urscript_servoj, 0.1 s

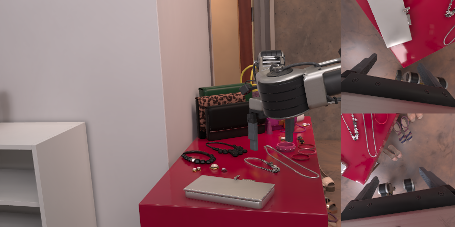R joints 91 28 -83 94 -88 97 -114, 455 -88 698, 0 0 -100, 0 -100 0, 110. L joints 64 62 -62 107 79 -97 41, 426 301 628, 2 0 -100, -1 -100 0, 110. Torso joints 106. Camera -381 1024 925, 87 -46 -19, -48 -88 -7
servoj([1.5966, 0.4813, -1.4539, 1.6379, -1.5402, 1.6972, -1.9814]) # right
rq_move(0) # right
servoj([1.1238, 1.0784, -1.0876, 1.8649, 1.3844, -1.6937, 0.7169]) # left
rq_move(0) # left
set_torso([0.106])

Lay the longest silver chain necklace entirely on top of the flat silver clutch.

servoj([1.5920, 0.5603, -1.4468, 1.7071, -1.5343, 1.7020, -1.9914]) # right
servoj([1.1268, 0.9764, -1.1010, 1.8135, 1.3112, -1.6488, 0.7179]) # left
rq_move(14) # left
